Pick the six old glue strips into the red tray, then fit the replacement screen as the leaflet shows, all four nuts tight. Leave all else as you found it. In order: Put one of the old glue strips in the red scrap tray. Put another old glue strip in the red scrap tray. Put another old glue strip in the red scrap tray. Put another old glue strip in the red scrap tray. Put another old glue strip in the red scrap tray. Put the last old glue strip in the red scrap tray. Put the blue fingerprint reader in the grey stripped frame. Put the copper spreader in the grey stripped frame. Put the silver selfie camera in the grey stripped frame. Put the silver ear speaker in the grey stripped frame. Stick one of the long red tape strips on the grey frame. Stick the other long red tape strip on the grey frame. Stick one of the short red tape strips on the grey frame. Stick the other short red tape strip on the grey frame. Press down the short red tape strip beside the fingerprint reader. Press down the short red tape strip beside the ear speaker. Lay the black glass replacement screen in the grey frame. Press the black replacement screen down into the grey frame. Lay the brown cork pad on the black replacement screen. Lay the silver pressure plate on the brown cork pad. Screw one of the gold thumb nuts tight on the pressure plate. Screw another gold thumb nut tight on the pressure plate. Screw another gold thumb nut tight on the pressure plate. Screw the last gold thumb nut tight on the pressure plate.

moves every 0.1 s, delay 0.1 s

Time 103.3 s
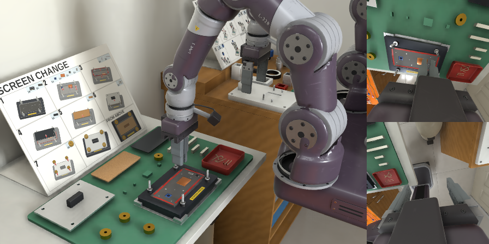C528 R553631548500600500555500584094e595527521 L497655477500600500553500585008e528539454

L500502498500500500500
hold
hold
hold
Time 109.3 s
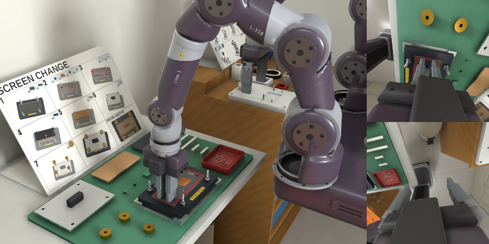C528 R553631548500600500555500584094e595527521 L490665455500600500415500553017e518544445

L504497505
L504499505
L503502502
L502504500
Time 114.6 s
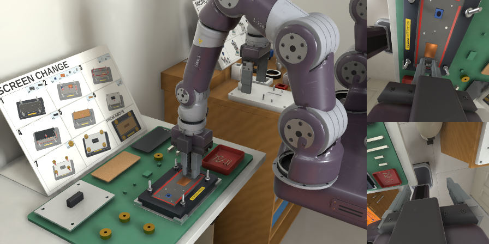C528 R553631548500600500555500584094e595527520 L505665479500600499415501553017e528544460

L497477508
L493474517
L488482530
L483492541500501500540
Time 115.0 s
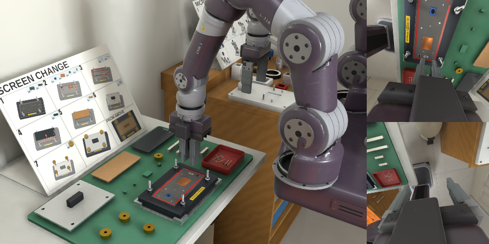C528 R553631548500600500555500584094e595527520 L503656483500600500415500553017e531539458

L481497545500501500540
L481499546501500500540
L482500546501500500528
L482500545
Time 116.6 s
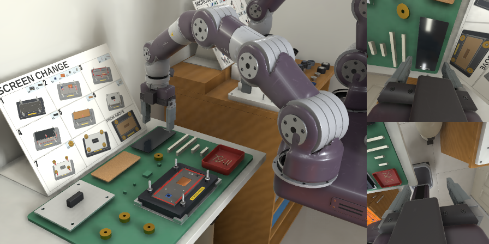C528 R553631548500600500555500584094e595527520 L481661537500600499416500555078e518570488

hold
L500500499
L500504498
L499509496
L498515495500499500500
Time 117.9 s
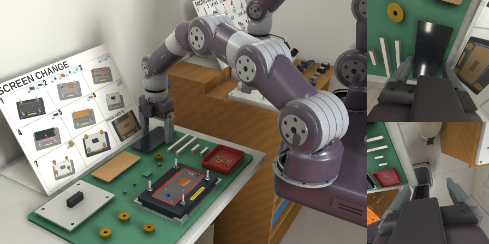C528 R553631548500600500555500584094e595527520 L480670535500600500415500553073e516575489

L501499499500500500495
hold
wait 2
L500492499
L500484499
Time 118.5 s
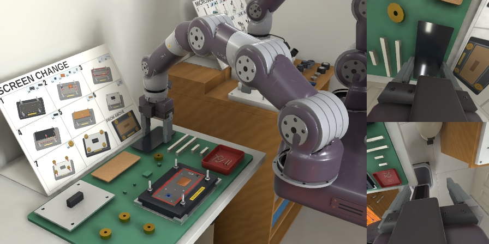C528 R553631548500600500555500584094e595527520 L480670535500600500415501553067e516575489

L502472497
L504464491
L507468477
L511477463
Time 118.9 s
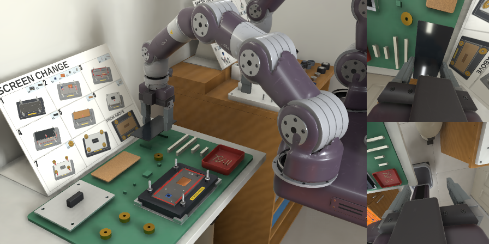C528 R553631548500600500555500584094e595527520 L481658532500600500415500553067e518566486

L514487454
L515495450
L516499449
Re500501500 L516500450e506475477
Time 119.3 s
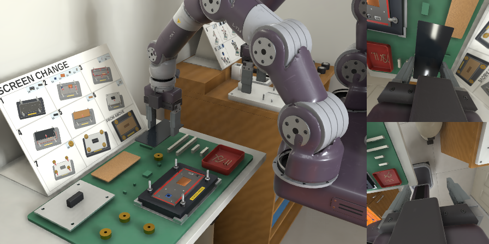C528 R553631548500600500555500584094e595527520 L486653513500600501415499553067e522551475

L515499450
L515499450
L516500450
L516501450
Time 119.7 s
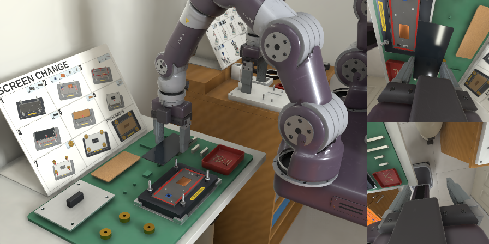C528 R553631548500600500555500584094e595527520 L493653491500600501415500553067e525541464

L515505453
L513510460
L509517473
L505521485
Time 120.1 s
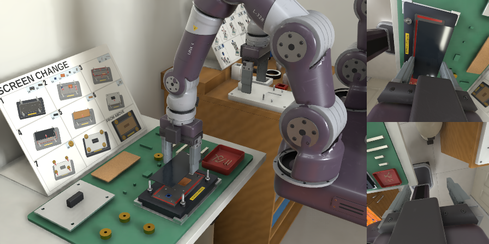C528 R553631548500600500555500584094e595527520 L498657473500600500415500553067e526537455

L503518493
L501512498
L501505499
hold
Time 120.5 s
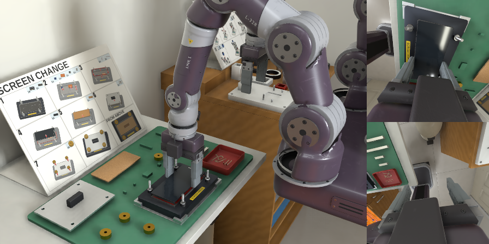C528 R553631548500600500555500584094e595527520 L499664470501600499415501553067e522541456

L501499499
hold
hold
hold
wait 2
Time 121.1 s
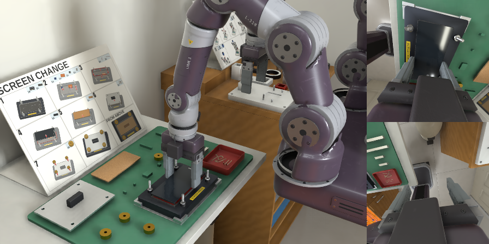C528 R553631548500600500555500584094e595527520 L499664470500600500415500553067e522541456

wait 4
L501500500
L501501500
L501501500
L501501500
hold
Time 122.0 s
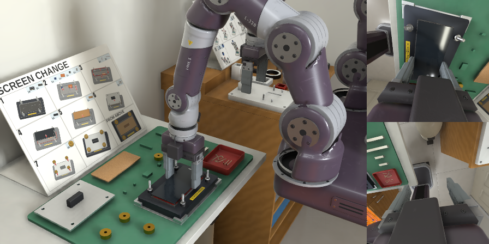C528 R553631548500600500555500584094e595527520 L499665470500600500415501553067e521542456

L501500499
L501501499
hold
L501499499
hold
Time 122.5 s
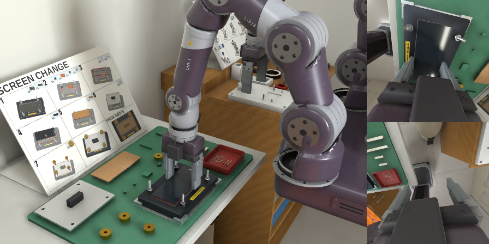C528 R553631548500600500555500584094e595527520 L499665470500600500415500553067e521542457

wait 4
L501499500500500500512
hold
hold
hold
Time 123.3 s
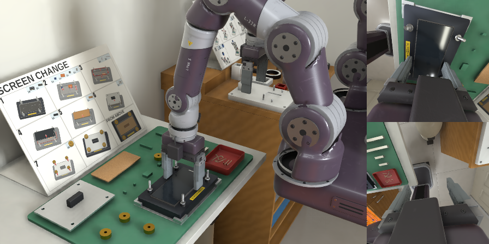C528 R553631548500600500555500584094e595527520 L500665470500600500415501553079e521542457

L500498499
L500495499
L500494499
L499497498
L499499497
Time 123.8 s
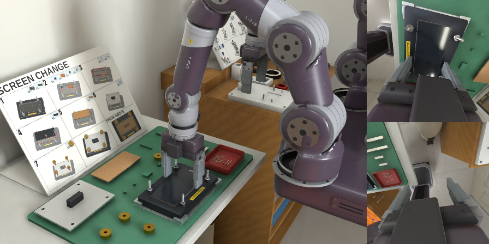C528 R553631548500600500555500584094e595527520 L499663470500600500415500553079e522541456

hold
hold
L501500499500500500463
hold
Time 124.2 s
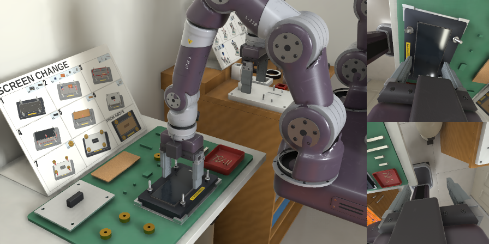C528 R553631548500600500555500584094e595527520 L499663470500600500415501553079e521541455

hold
hold
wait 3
L501500500
L501501500
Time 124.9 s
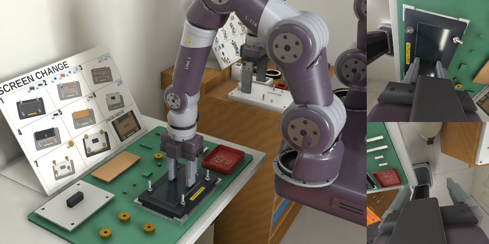C528 R553631548500600500555500584094e595527520 L499664469500600500415501553042e521541455

L500502499
hold
L501501500
L501502500
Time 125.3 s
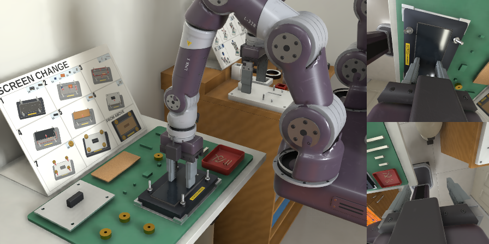C528 R553631548500600500555500584094e595527520 L499665469501600500415501553042e521542456

hold
L501499500
hold
hold
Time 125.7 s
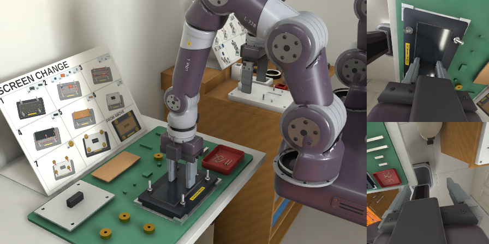C528 R553631548500600500555500584094e595527520 L499665470500600500415501553042e521542456

hold
hold
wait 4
Re503504498 L499493500e507498495
L496488502
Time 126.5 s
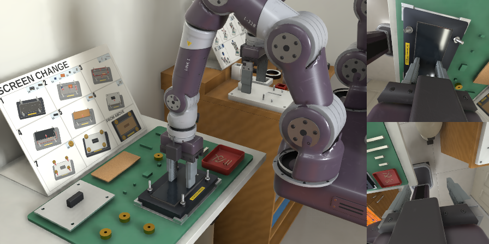C528 R553631548500600500555500584094e595527520 L499664470501600500415501553042e521542456

L486488510
L473491520
L464496527500500500500
L460499529500500500530
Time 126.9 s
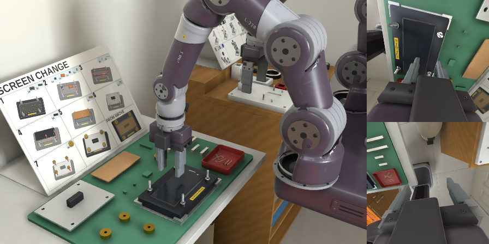C528 R553631548499600500555500584094e596528520 L490660476501600500415501553042e521542456

L459500530
L459499529
L461499528
L464500526
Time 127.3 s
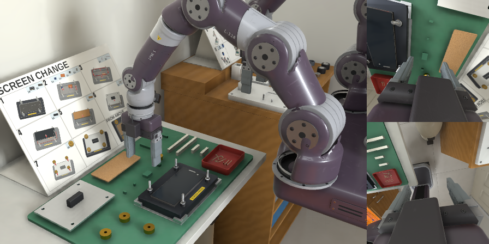C528 R553631548500600500554500584094e596528520 L471660489501600499415502553072e512551462

L470500522
L477500517
L485501511
L491501506
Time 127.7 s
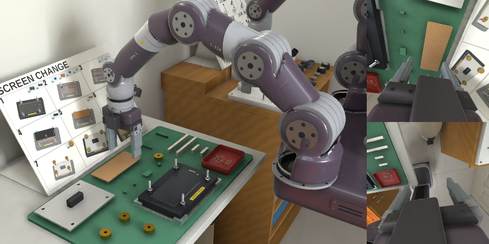C528 R553631548500600500555500584094e596528520 L459661498501600499415502553072e506560467

L496501502
hold
hold
L501499500
hold
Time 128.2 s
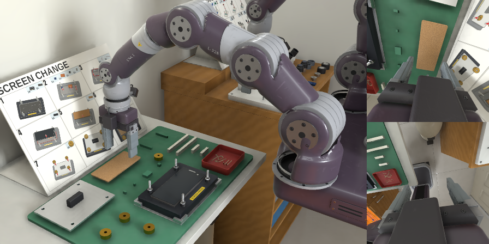C528 R553631548500600500555500584094e596528520 L457661500501600500415501553072e504563468

hold
hold
L498502494
L494506489
L493513488
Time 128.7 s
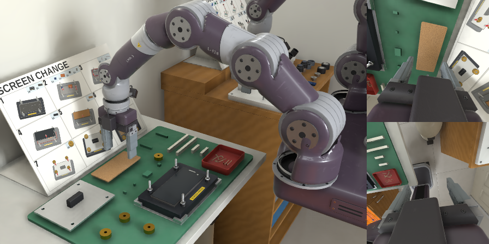C528 R553631548500600500555500584094e596528520 L456662498501600500415501553072e504563468

L495518489
L497516494500500501500
L500511498
L501504500
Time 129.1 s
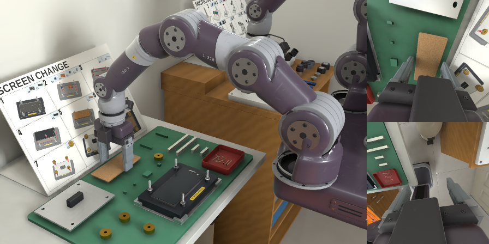C528 R553631548500600500555500584094e596528520 L454669495500600500415501553072e501567467

L501501499
hold
hold
L500499500500500500486
hold
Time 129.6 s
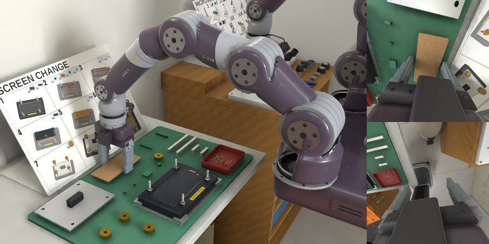C528 R553631548500600500555500584094e596528520 L454670494500600500415500553072e501568467

hold
hold
hold
L501499500500500500495
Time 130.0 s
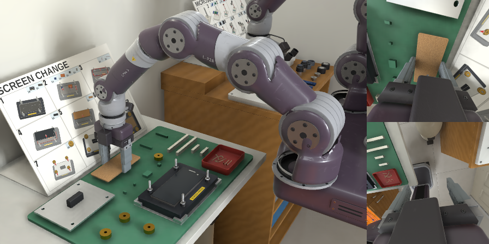C528 R553631548500600500555500584094e596528520 L454670495500600500415500553061e501568467

hold
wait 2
L501491499
L502481499
L504469497
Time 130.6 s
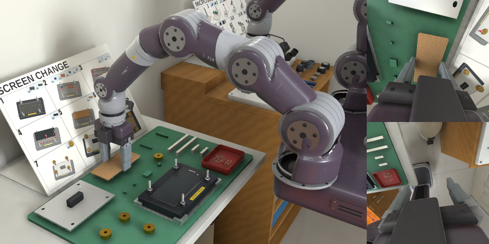C528 R553631548500600500555500584094e596528520 L454668495500600500415500553061e501567467

L510461493
L524467484
L538479476
L545490471
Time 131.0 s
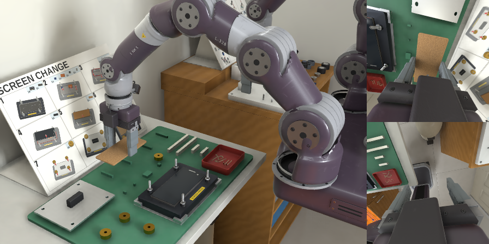C528 R553631548500600500555500584094e596528520 L461654490499600500415499553061e507555463

L547497470
L548499469
L548500469
L545505471
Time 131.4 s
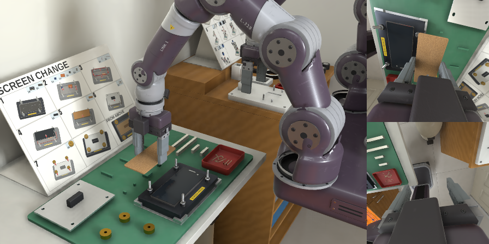C528 R553631548500600500555500584094e596528520 L482652477499600500415499553061e519542455

L541511474
L529519481
L516524490
L507521496
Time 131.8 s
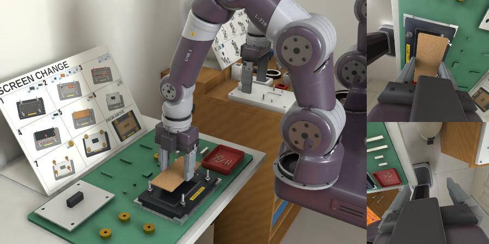C528 R553631548500600500555500584094e596528520 L496659467500600500415500553061e525538451

L502513499
L501507499
hold
L501500500
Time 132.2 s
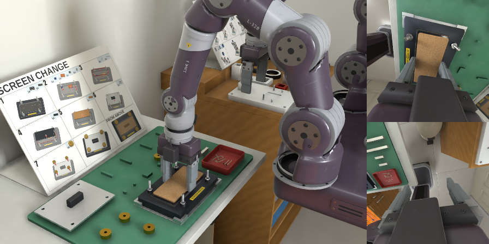C528 R553631548500600500554500584094e596528520 L497664467500600499415501553061e521542453

hold
hold
hold
L501499499501500500510
L501499499501500500505
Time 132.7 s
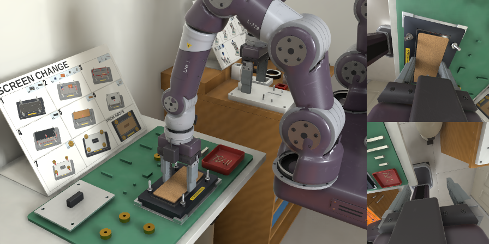C528 R553631548500600500555500584094e596528520 L497665467500600500415500553061e521543453

hold
hold
L501496500
L501489500
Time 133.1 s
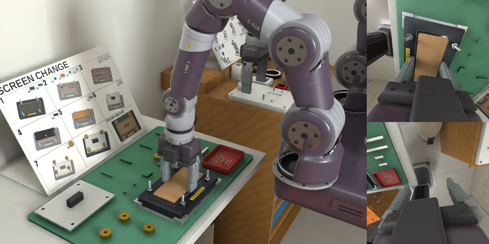C528 R553631548500600500555500584094e596528520 L497664467500600500415500553066e521543453

L493483498
L480479496
L467482494499500500460
L456491493499500500460
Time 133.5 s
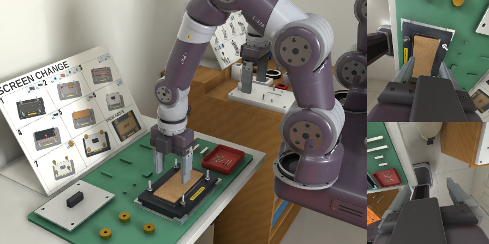C528 R553631548500600500555500584094e596528520 L491657466500600500415500553066e523539450

L450498493500500500460
L449500492
L449499491500500501464
L449499492
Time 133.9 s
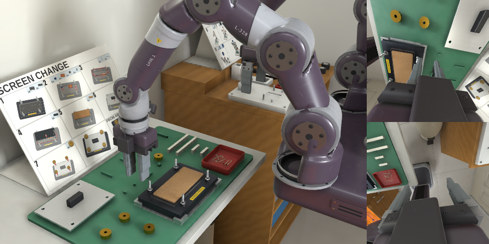C528 R553631548500600500555500584094e596528520 L469656463501600500415501553026e513544448

L451500492
L452500493
L458500494
L467501495
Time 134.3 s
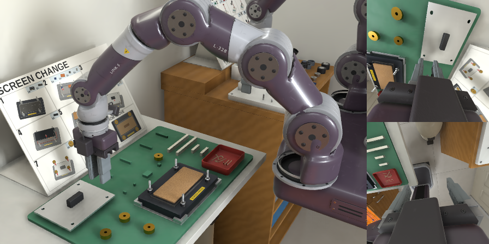C528 R553631548500600500555500584094e596528520 L447656459501600500415501553024e502554446

L476503496
L486505498
L494504499
L499502500
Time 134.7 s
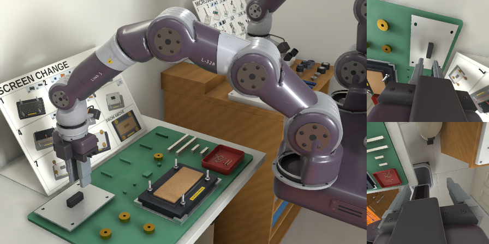C528 R553631548500600500555500584094e596528520 L438658458501600500415501553024e495562445

hold
hold
hold
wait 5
L499502496
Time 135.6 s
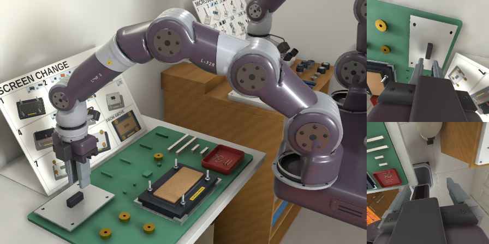C528 R553631548500600500555500584094e596528520 L438658458500600500415500553024e495562445

L496507492
L496514491
L497519492
L498516495
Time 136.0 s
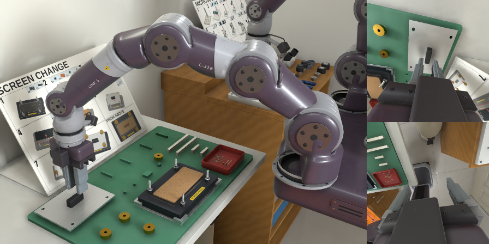C528 R553631548500600500555500584094e596528520 L436662455501600500415500553024e493565444

L500510499499500501500
L501504500
L502501500
hold
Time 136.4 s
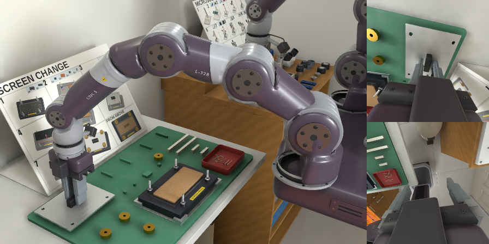C528 R553631548500600500555500584094e596528520 L436667454500600500415500553024e492569444

hold
L501499500500500500483
hold
hold
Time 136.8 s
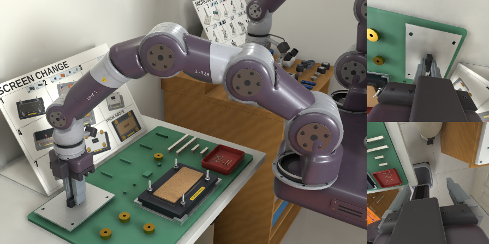C528 R553631548500600500555500584094e596528520 L436667454500600499415500553013e492569444

hold
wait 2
L501491500
L502483500
L507471502
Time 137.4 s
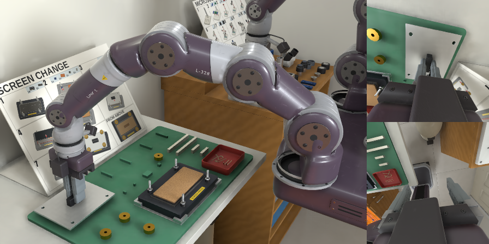C528 R552631548500600500555500584094e596528520 L436665454500600500415500553014e492568444

L515463505
L530471510
L544484515
L550493517
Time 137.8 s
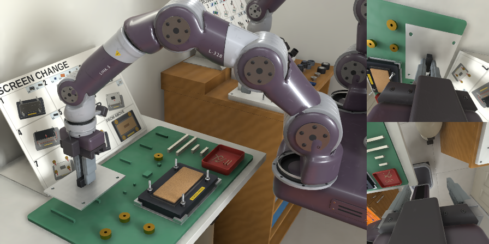C528 R553631548500600500555500584094e596528520 L445654457499600500415500553014e499556444

L552497517
L552499516
L552499516
L550498516
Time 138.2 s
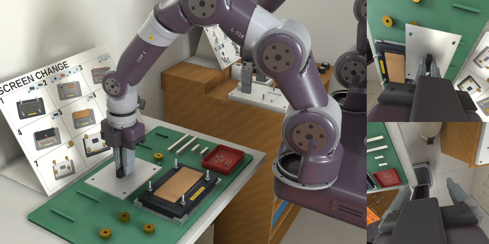C528 R553631548500600500555500584094e596528520 L467653465499600499415500553014e511545448

L547498515
L539499513501500499500
L531500510
L522500506
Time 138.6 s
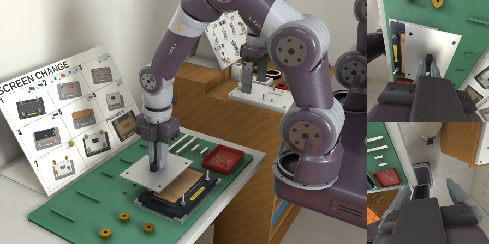C528 R553631548500600500555500584094e596528520 L486653471499600500415500553014e522539451

L513500504
L507500502
L503499500
hold
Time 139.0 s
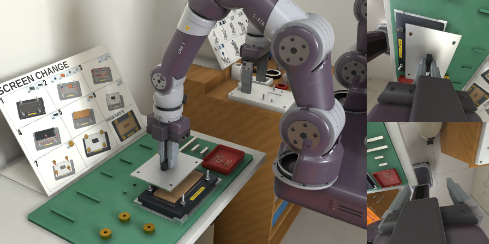C528 R553631548500600500555500584094e596528520 L491653473500600500415500553014e525538452

hold
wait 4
L505499497
L509499494
L513500491
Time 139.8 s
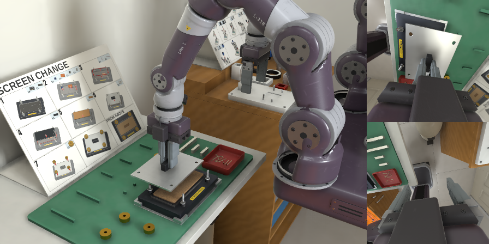C528 R553631548500600500555500584094e596528520 L491653472500600500415500553014e526538452

L516501489
L513500491
Re500501500 L509499494e501496500
hold
